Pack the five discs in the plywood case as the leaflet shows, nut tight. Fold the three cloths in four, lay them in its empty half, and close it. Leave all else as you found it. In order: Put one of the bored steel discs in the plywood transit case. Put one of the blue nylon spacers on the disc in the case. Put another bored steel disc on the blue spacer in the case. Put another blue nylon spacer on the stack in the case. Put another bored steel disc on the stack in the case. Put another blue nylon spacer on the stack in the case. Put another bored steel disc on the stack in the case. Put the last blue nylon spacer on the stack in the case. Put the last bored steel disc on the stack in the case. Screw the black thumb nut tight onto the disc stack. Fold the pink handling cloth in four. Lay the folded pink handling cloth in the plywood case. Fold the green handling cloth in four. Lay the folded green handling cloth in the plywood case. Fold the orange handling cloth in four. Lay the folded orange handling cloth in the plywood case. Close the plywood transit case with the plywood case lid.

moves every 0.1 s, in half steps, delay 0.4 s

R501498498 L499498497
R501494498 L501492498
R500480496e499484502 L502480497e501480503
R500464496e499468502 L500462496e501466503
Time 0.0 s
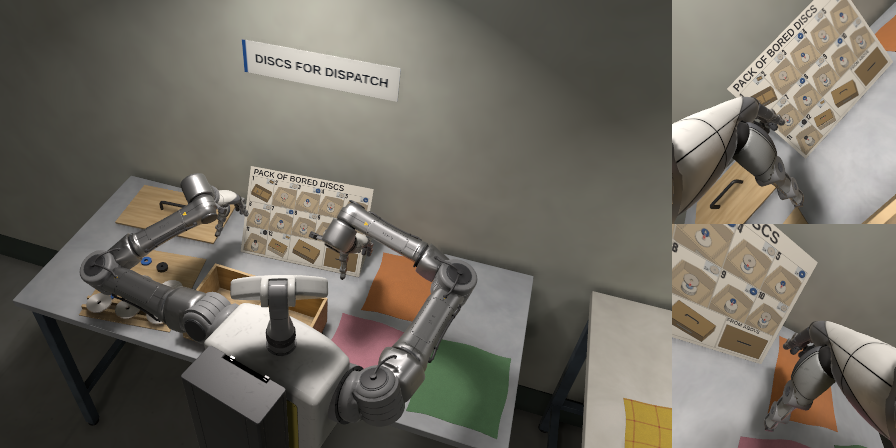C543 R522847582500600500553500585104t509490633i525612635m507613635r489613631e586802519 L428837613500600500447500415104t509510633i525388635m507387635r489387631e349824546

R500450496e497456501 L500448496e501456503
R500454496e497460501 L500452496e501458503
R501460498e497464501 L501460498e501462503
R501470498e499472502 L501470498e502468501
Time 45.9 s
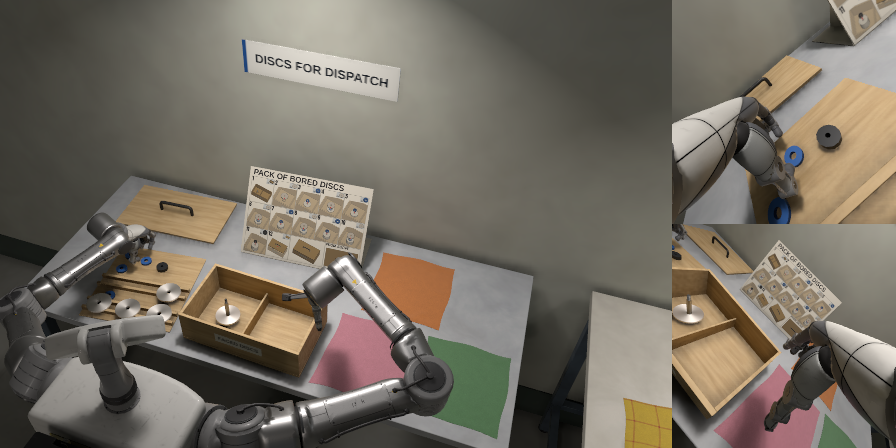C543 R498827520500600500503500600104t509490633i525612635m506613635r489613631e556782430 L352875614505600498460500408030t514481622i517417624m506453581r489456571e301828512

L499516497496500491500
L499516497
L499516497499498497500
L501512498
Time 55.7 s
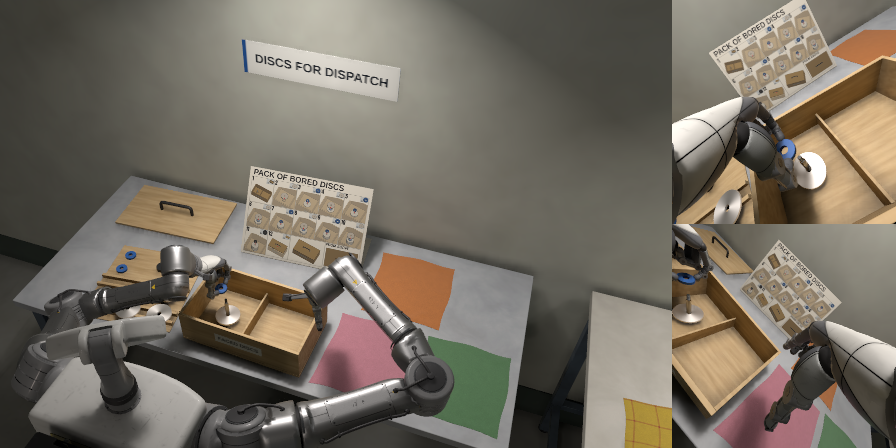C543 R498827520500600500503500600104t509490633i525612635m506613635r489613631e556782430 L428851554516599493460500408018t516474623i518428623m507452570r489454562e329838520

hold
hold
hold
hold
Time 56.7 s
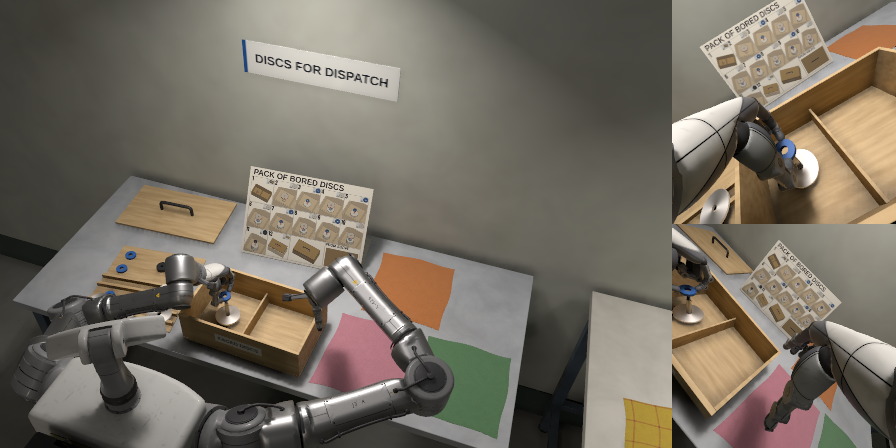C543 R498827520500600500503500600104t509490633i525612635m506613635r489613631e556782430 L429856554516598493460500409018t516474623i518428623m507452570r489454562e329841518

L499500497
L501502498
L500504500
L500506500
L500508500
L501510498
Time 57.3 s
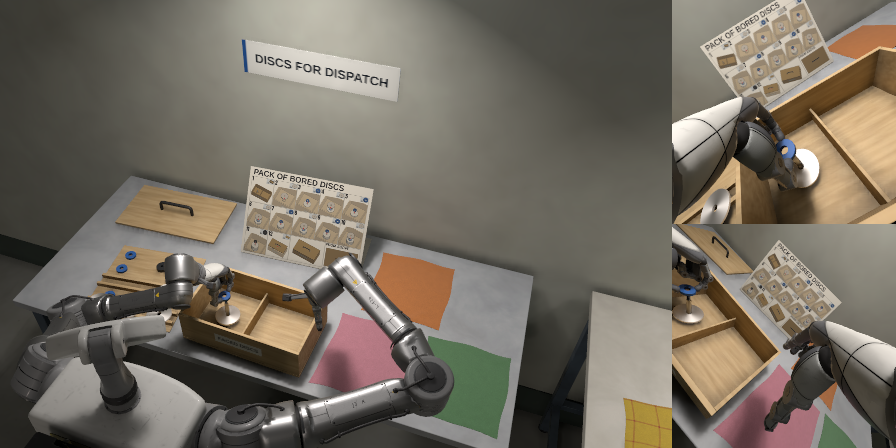C543 R498827520500600500503500600104t509490633i525612635m506613635r489613631e556782430 L429856554516598493460500409018t516474623i518428623m507452570r489454562e329841518

L499510497501498498500
L498510499
L498510499
L498508499
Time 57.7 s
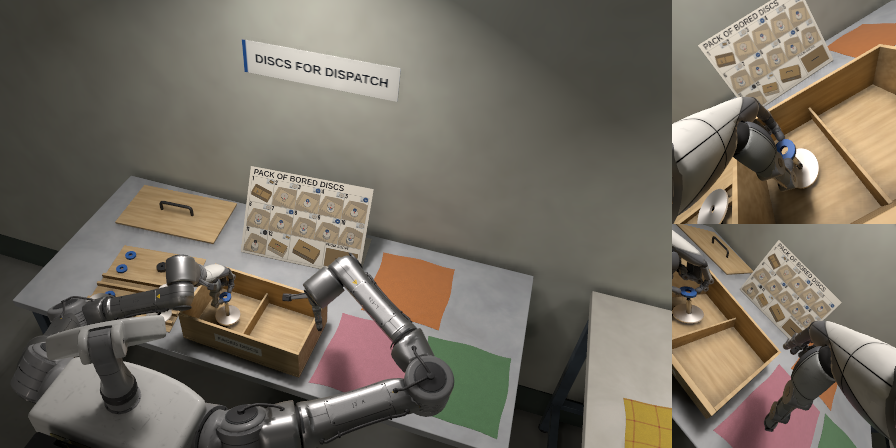C543 R498827520500600500503500600104t509490633i525612635m506613635r489613631e556782430 L429858554516598493460500409018t516474623i518428623m507452570r489454562e329842518

L498508499
L498508499
L499510497t500495498i500504499
L499510497
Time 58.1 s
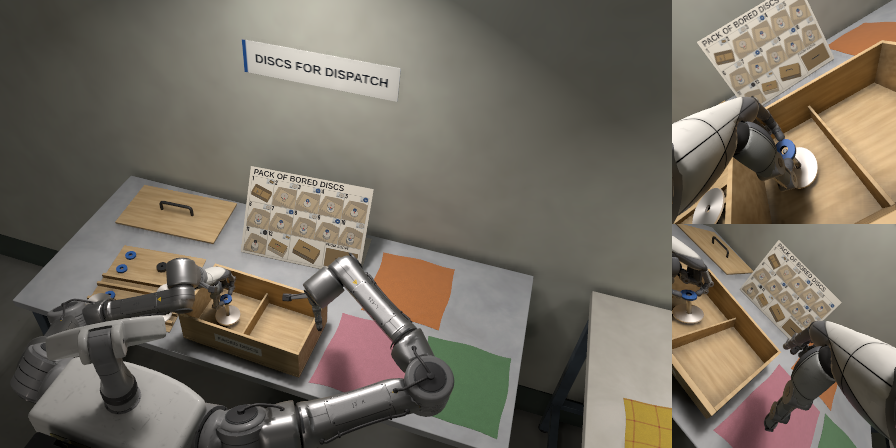C543 R498827520500600500503500600104t509490633i525612635m506613635r489613631e556782430 L429861554516598493460500408018t516474623i518428623m507452570r489454562e329843516

L497510498
L497510498
L498510499
L499510497
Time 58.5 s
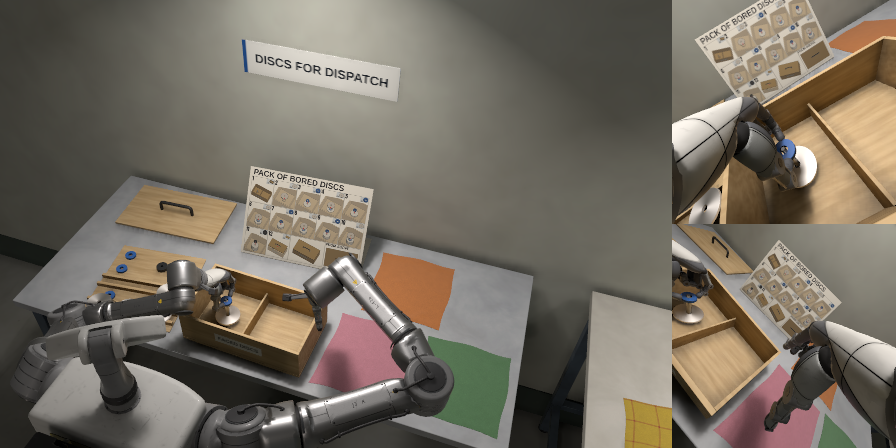C543 R498827520500600500503500600104t509490633i525612635m506613635r489613631e556782430 L429863554517598493460500408018t516474622i518427623m507452570r489454562e329844516

L499508497
L498508499
L498510499
L498510499
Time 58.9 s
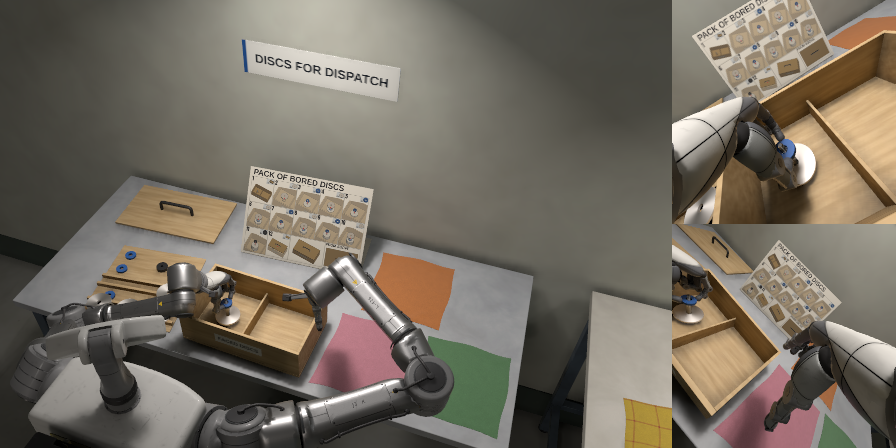C543 R498827520500600500503500600104t509490633i525612635m506613635r489613631e556782430 L429865554517598493460500408018t516474622i518427623m507452570r489454562e328846515

L498508499
L498508499
L498510499
L498510499
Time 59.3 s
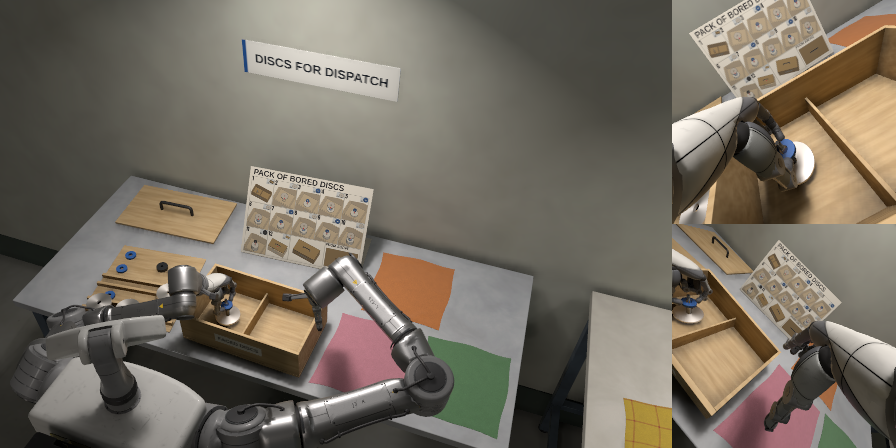C543 R498827520500600500503500600104t509490633i525612635m506613635r489613631e556782430 L429868554517598493460500408018t516474622i518427623m507452570r489454562e328847514

L498510499
L498510499
L498510499
L498508499e499498502
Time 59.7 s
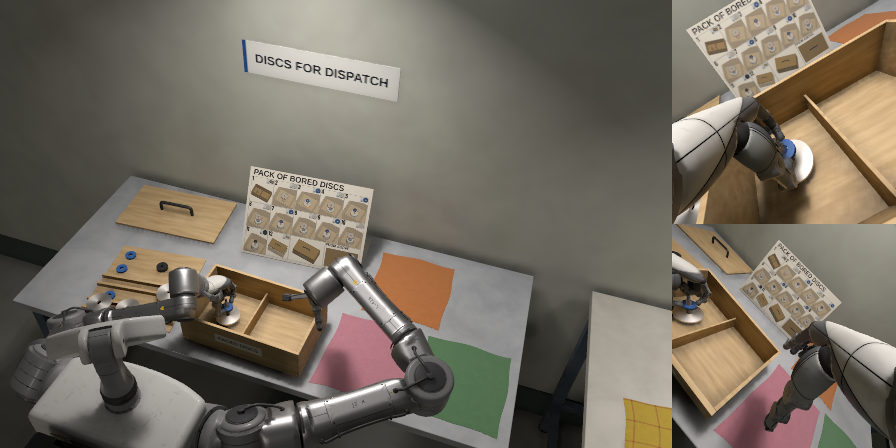C543 R498827520500600500503500600104t509490633i525612635m506613635r489613631e556782430 L429870554516598493460500408018t516474622i518427623m507452570r489454562e328848513

L498508499
L498510499
L498510499
L498508499
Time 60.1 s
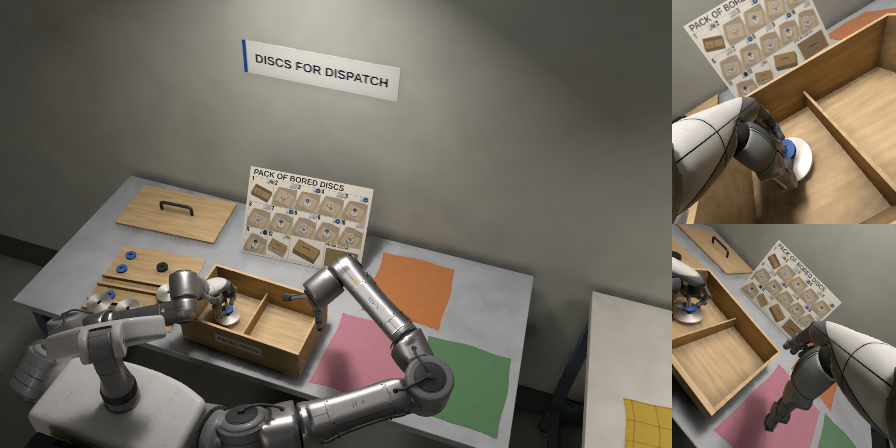C543 R498827520500600500503500600104t509490633i525612635m506613635r489613631e556782430 L429872554517598493460500408018t516474622i518427623m507452570r489454562e328848512

L498508499
L498508499
L498508499
hold
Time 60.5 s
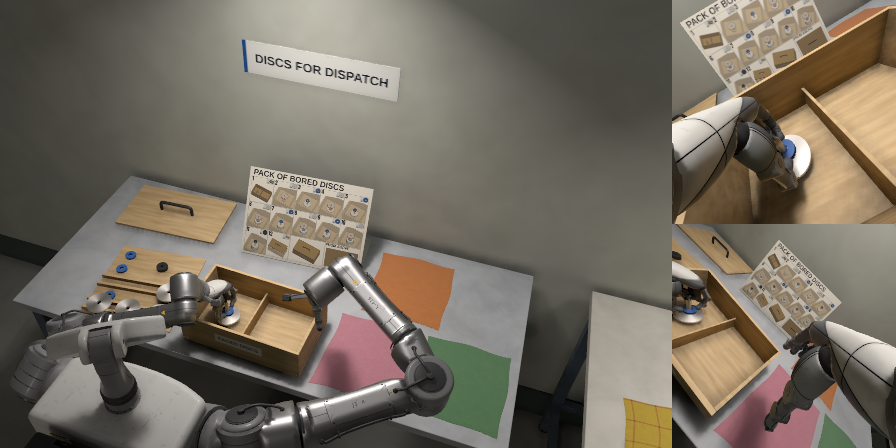C543 R498827520500600500503500600104t509490633i525612635m506613635r489613631e556782430 L429875554517598493460500408018t516474622i518427623m507452570r489454562e327849512

hold
hold
L499500497
hold
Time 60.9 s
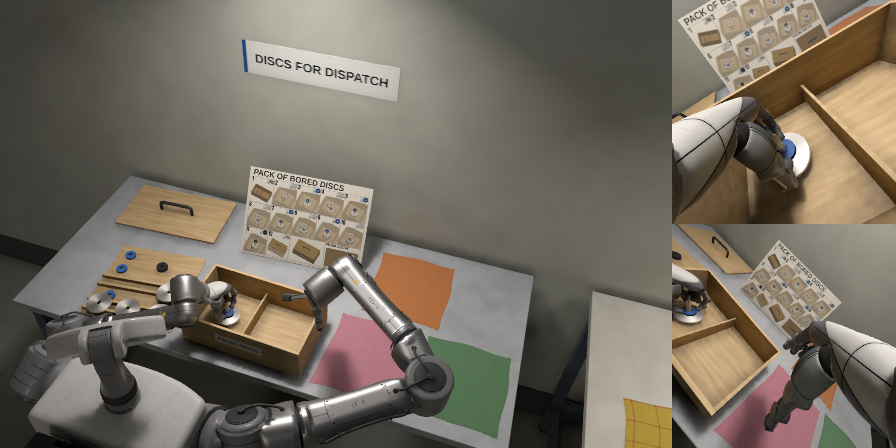C543 R498827520500600500503500600104t509490633i525612635m506613635r489613631e556782430 L429876554516598493460500408018t516474622i518427623m507452570r489454562e327850511

hold
hold
Lt500498500i500502500
Lt500501500i500501500
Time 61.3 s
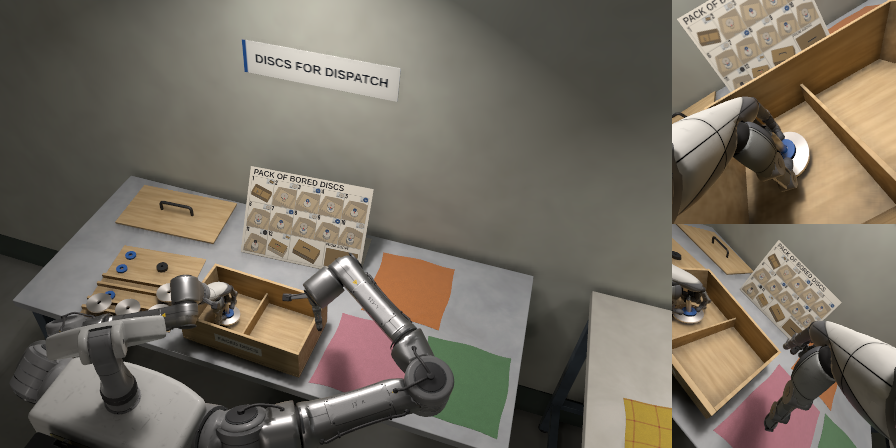C543 R498827520500600500503500600104t509490633i525612635m506613635r489613631e556782430 L429877554517598493460500408018t516474622i518427623m507452570r489454562e327850511

Li500499500
hold
Lt500501500i500499500
Li500499500
Lt499505500i499495500m500500501
Lt499505500i499493499m500501505r500502504
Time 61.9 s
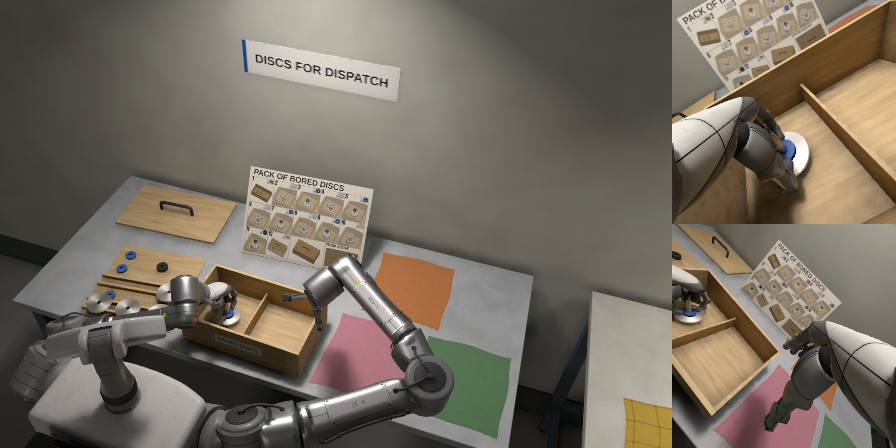C543 R498827520500600500503500600104t509490633i525612635m506613635r489613631e556782430 L429877554517598493460500408020t515475622i517426624m507452570r489454562e327850511

Lm500501507r500501506
Lt500501500i500497500m500500506r500501506
Lm500500505r500501505
hold
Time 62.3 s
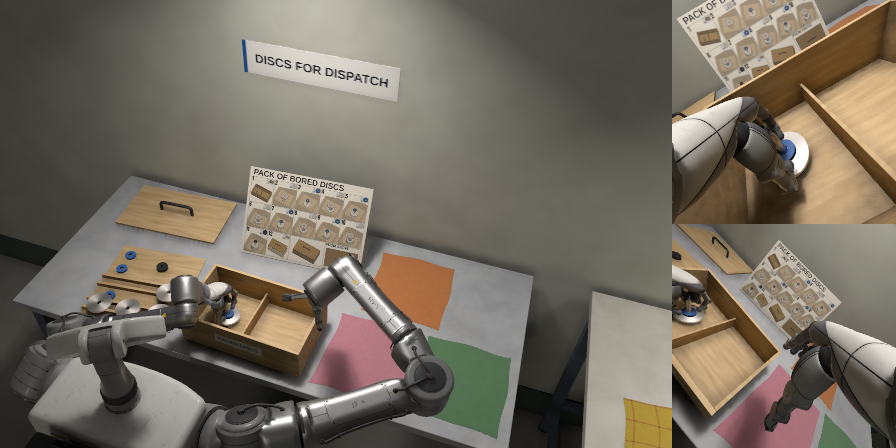C543 R498827520500600500503500600104t509490633i525612635m506613635r489613631e556782430 L429877554517598493460500408026t515479622i517421623m507452571r489455563e327850511

Lm500500502
Lm500500501r500500501
L498490499m500500501
L498474499
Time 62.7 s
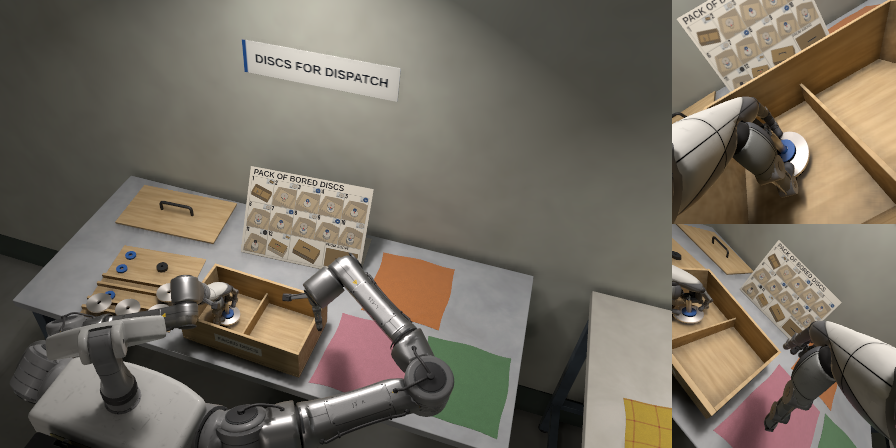C543 R498827520500600500503500600104t509490633i525612635m506613635r489613631e556782430 L429877554517598493460500408028t515480622i517418623m507453579r489457571e327850511

L498450499
L498428499
L498414499
L498410499e513452537
L499420497
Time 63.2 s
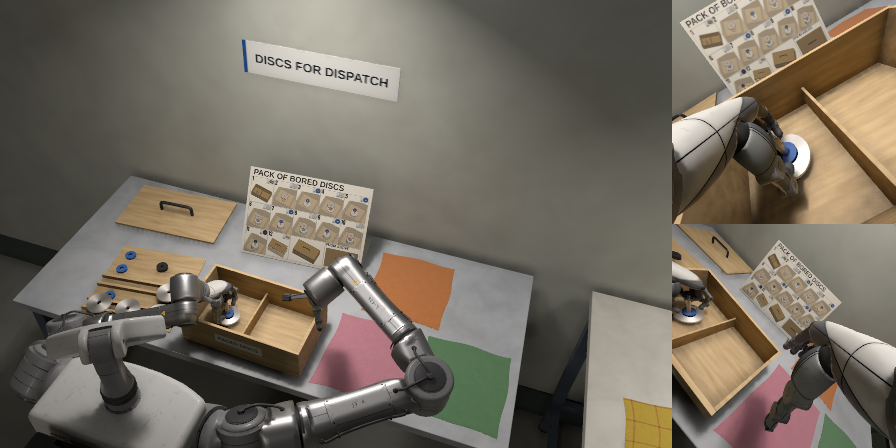C543 R498827520500600500503500600104t509490633i525612635m506613635r489613631e556782430 L429872554517598493460500408028t515480622i517418623m507453580r489456571e328848512

L498440499
L498464499
hold
hold
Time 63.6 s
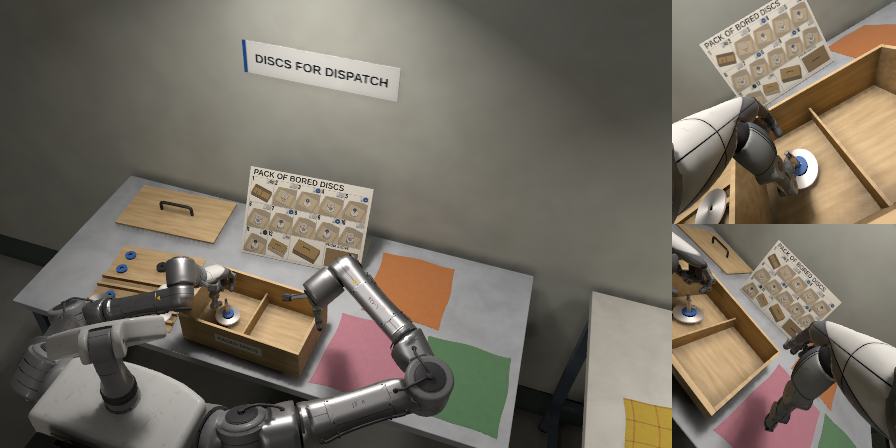C543 R498827520500600500503500600104t509490633i525612635m506613635r489613631e556782430 L429854554517598494460501408028t515480622i517418623m507453580r489456571e329840519

hold
hold
hold
Lt499502503i500496504m500500504
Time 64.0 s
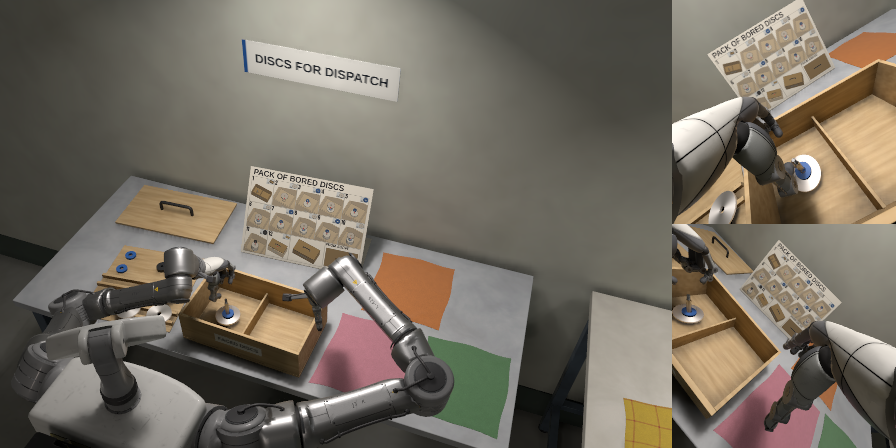C543 R498827520500600500503500600104t509490633i525612635m506613635r489613631e556782430 L429850554517598493460500408028t515480622i517418623m507453580r489456571e330837521

Lt497510510i502486511m499498522
Lt495521512i503476511m499476545
Lt495524507i506480506m500442547
Lt497519501i506487501m501440529
Li505495500m501464509
Li503497499m501485500
hold
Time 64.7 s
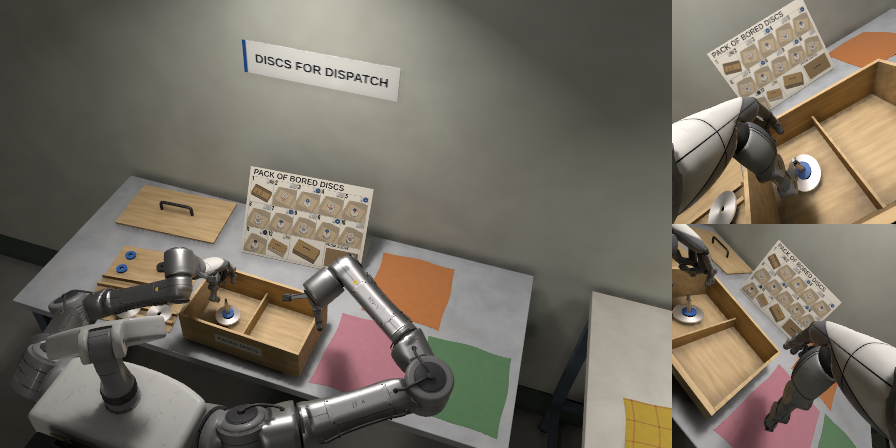C543 R498827520500600500503500600104t509490633i525612635m506613635r489613631e556782430 L429850554517598493460500408061t511496634i519397635m505441618r489456571e330838521

L496496500t500498500i501500500m500501499
L483496502501500503500t501494501i501501500m500504500
L465496505504500505500t501494500i500504499m500505500
L444494509505500507500t501495500i500505499m500505500
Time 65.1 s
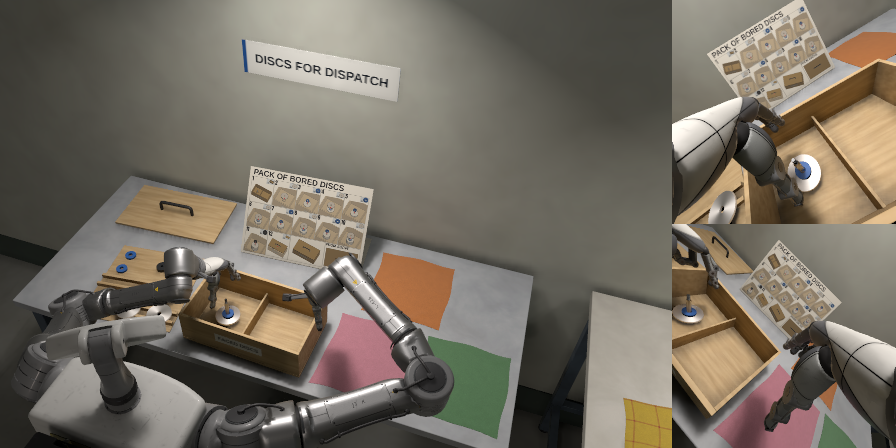C543 R498827520500600500503500600104t509490633i525612635m506613635r489613631e556782430 L429850554517598493460500408104t509510633i525390636m507390636r489456571e330838521

L425492515507500508500t501496500i500501499m500505500
L411492518506500510500t500494501i500497500m500504500r500500499
L407492518507502511500t500499500i500500499m500501500r500500501
L405492517507502511500t500497500i500502500m500501500r499500500
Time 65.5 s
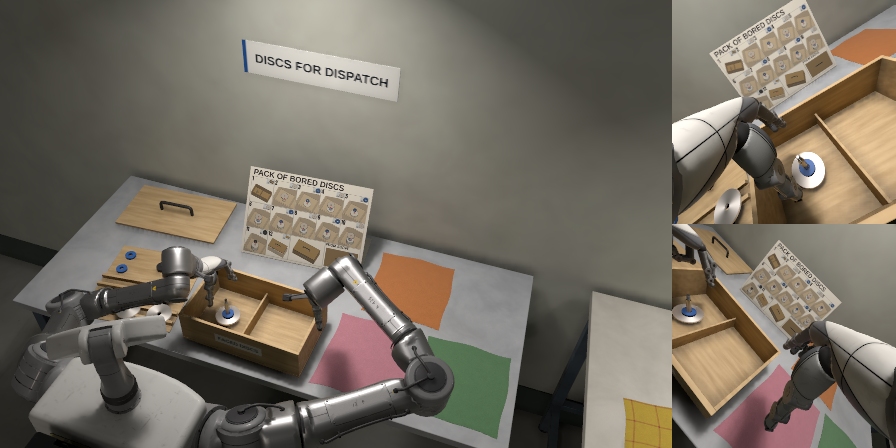C543 R498827520500600500503500600104t509490633i525612635m506613635r489613631e556782430 L424849555514599495460501408093t510504634i525396637m507393635r489456571e325836520

L406496515507500511500t500494500i500504500m500503500r500500497
L406504511506500510500t500501500i500501500m501500500r500501500
L405512508m500499500r500500501e421474457
L406518504r500500502e418478446
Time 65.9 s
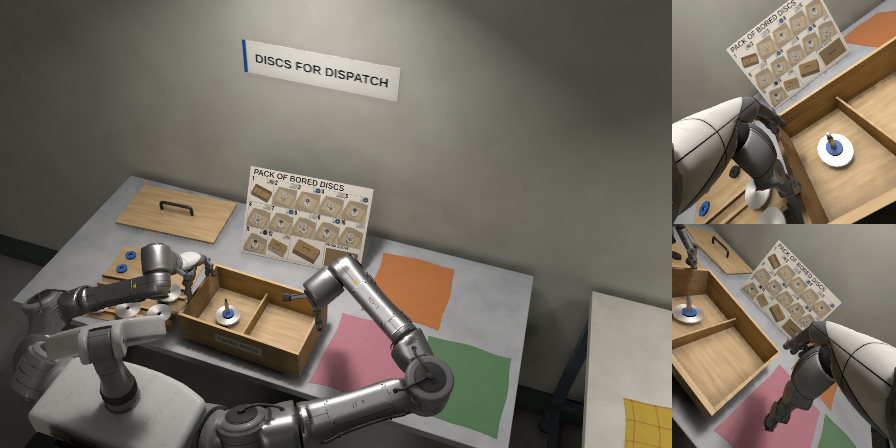C543 R498827520500600500503500600104t509490633i525612635m506613635r489613631e556782430 L406848559507600500459503409086t510499634i525397636m507397635r489456571e309831515

L406524499e421476441
L407528497
L407528497
L407528497
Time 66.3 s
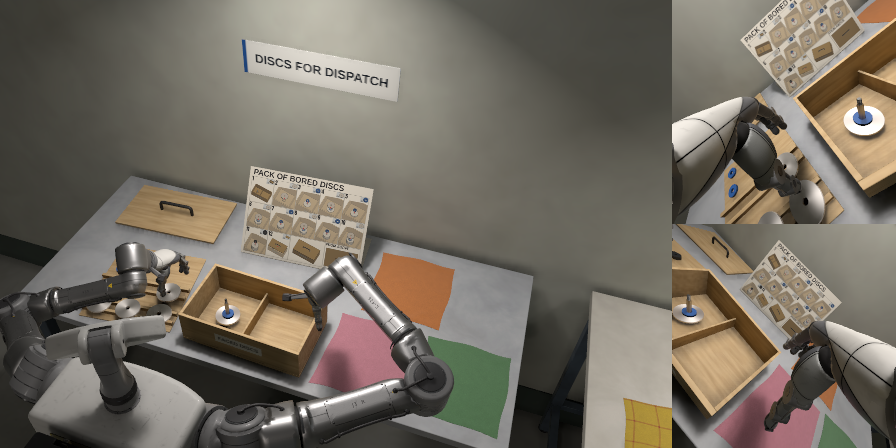C543 R498827520500600500503500600104t509490633i525612635m506613635r489613631e556782430 L385849561501600503459503409085t510499634i525398636m507398635r489457571e292826506

L410530497
L423540497
L441552498
L466566499
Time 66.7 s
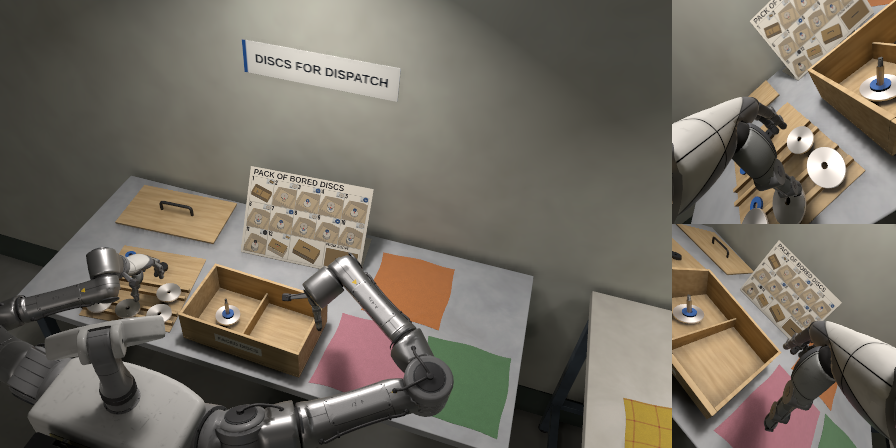C543 R498827520500600500503500600104t509490633i525612635m506613635r489613631e556782430 L366855561502600503459503409086t510500634i525398635m507398635r489457571e276820491

L485576498
L497564498
L499544497
L500520496
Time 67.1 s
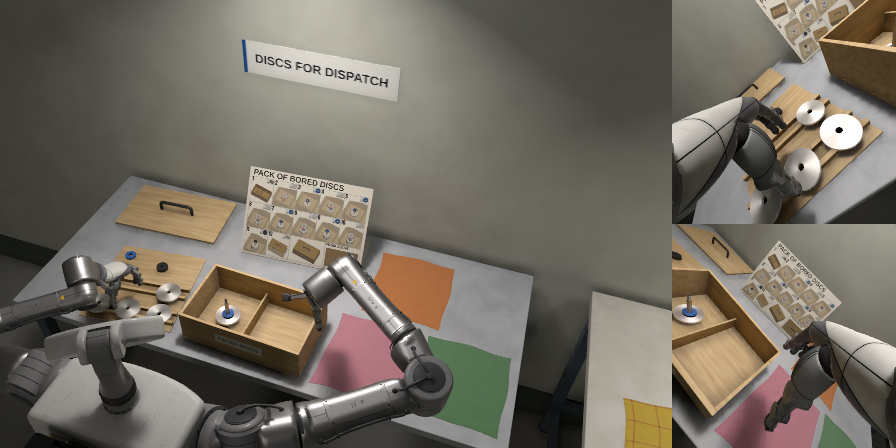C543 R498827520500600500503500600104t509490633i525612635m506613635r489613631e556782430 L351865561501600503459503409086t510500634i525398635m507398635r489457571e270820480

L500506496
hold
hold
hold
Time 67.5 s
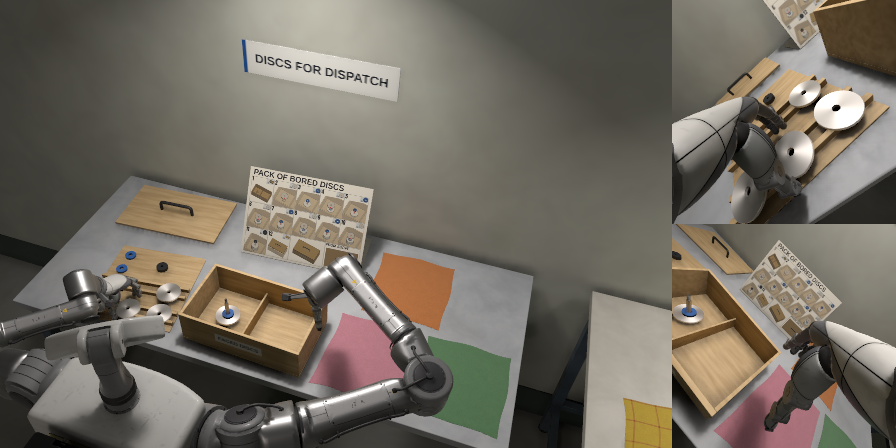C543 R498827520500600500503500600104t509490633i525612635m506613635r489613631e556782430 L350878561501600503459503409086t510500634i525398635m507398635r489457571e271826478

hold
hold
L503498499
hold
L501498498
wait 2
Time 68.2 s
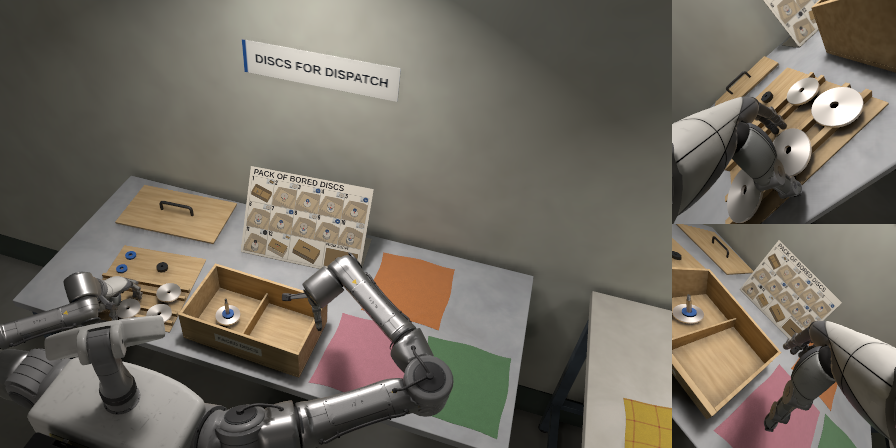C543 R498827520500600500503500600104t509490633i525612635m506613635r489613631e556782430 L350878560501600503459503409086t510500634i525398635m507398635r489457571e271827478

L500498496502498501500t500498500i500503500m500503500
L501500494t501494500i500507500m500507500
Lt501491500i500509500m500510500
Lt502490500i500510500m500511500
Lt501496500i500505500m500505500
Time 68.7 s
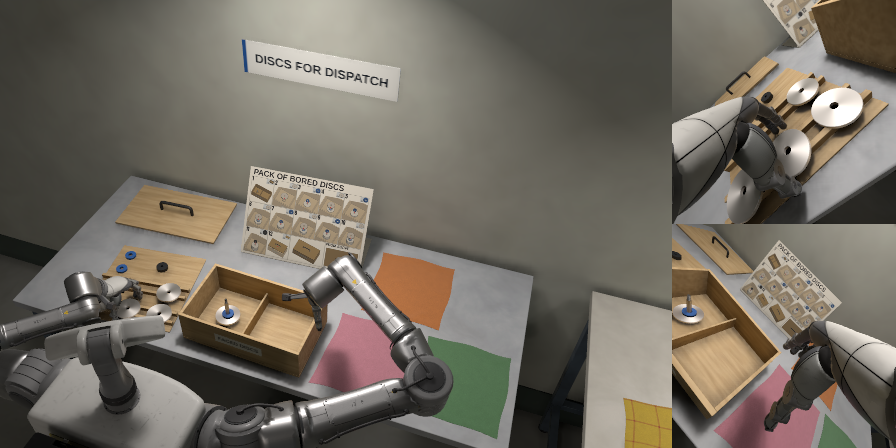C543 R498827520500600500503500600104t509490633i525612635m506613635r489613631e556782430 L350878561501600503459503409086t510500634i525398635m507398635r489457571e271827478

Lt500498500i500501500m500501500
Lt500492500i500502500m500502499r500500498
Lt501485500i500505500m500505499r500500497
Lt501485500i499506500m500506499r500500497
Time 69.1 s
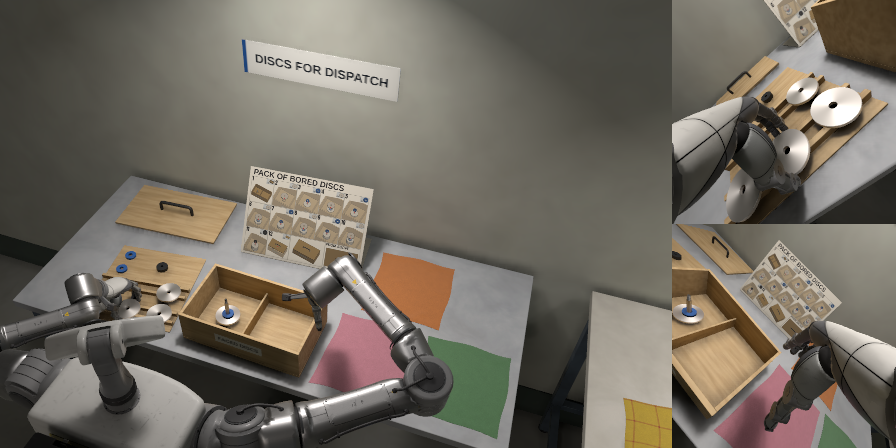C543 R498827520500600500503500600104t509490633i525612635m506613635r489613631e556782430 L350878560501600504460504408070t511494634i526407635m507407636r489457571e271828477

L501498498t501484499i499508500m500508499r500500497
Lt501485499r500500497
Lt500485499r500500497
Lt500485499r500499497
Lt500485499r500499497
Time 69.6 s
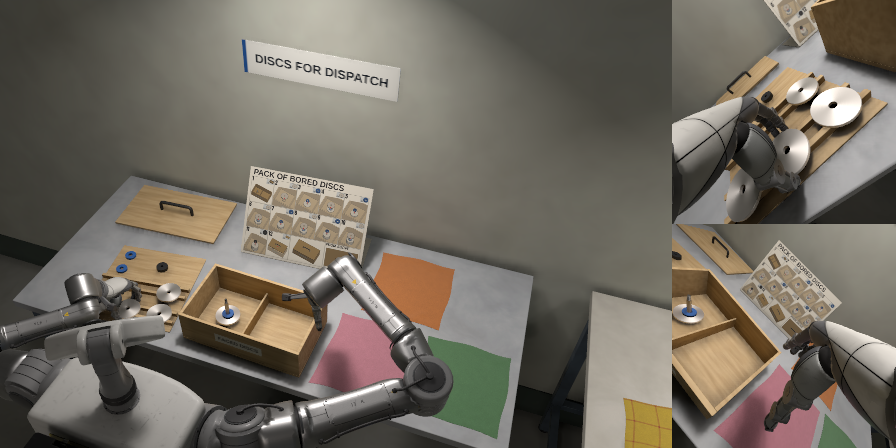C543 R498827520500600500503500600104t509490633i525612635m506613635r489613631e556782430 L350878560501600503460504408068t512491634i526407635m507407635r489457568e271828477

Lt500485499r500499497
Lt500485499r500499497
Lt500485499
Lt500485499r500499499
